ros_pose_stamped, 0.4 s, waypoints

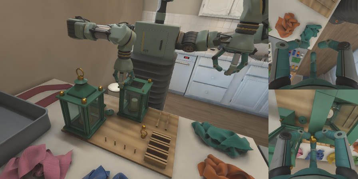R 421 -56 206, -1 0 -100, 30 95 0, 15, tips 0 -16 132, 15 5 132, -13 8 132. L 369 371 361, -1 0 -100, -56 -83 0, 29, tips 0 23 133, 19 -11 133, -20 -11 133. Base. Camera 963 186 530, -83 -27 -50, -36 93 9
right_pose: {position: {x: 0.4207, y: -0.0556, z: 0.2063}, orientation: {x: -0.150, y: -0.989, z: 0.002, w: 0.003}}
right_gripper: {position: 0.0149}
right_thumb: {thumb_x: 0.0000, thumb_y: -0.0158, thumb_z: 0.1323}
right_index: {index_x: 0.0146, index_y: 0.0048, index_z: 0.1323}
right_middle: {middle_x: -0.0131, middle_y: 0.0077, middle_z: 0.1321}
left_pose: {position: {x: 0.3691, y: 0.3708, z: 0.3605}, orientation: {x: 0.956, y: -0.294, z: -0.002, w: 0.001}}
left_gripper: {position: 0.0291}
left_thumb: {thumb_x: 0.0000, thumb_y: 0.0228, thumb_z: 0.1329}
left_index: {index_x: 0.0194, index_y: -0.0111, index_z: 0.1326}
left_middle: {middle_x: -0.0196, middle_y: -0.0110, middle_z: 0.1328}
base: {forward: 0.0000, left: 0.0000, turn_left: 0.000}

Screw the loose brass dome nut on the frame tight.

right_pose: {position: {x: 0.4204, y: -0.0560, z: 0.2067}, orientation: {x: -0.154, y: -0.988, z: 0.002, w: 0.002}}
right_gripper: {position: 0.0215}
right_thumb: {thumb_x: 0.0000, thumb_y: -0.0203, thumb_z: 0.1327}
right_index: {index_x: 0.0178, index_y: 0.0067, index_z: 0.1325}
right_middle: {middle_x: -0.0162, middle_y: 0.0095, middle_z: 0.1326}
left_pose: {position: {x: 0.3691, y: 0.3709, z: 0.3605}, orientation: {x: 0.956, y: -0.294, z: -0.002, w: 0.001}}
left_gripper: {position: 0.0288}
left_thumb: {thumb_x: 0.0000, thumb_y: 0.0227, thumb_z: 0.1329}
left_index: {index_x: 0.0195, index_y: -0.0111, index_z: 0.1325}
left_middle: {middle_x: -0.0198, middle_y: -0.0112, middle_z: 0.1330}
base: {forward: -0.0001, left: -0.0003, turn_left: 0.000}
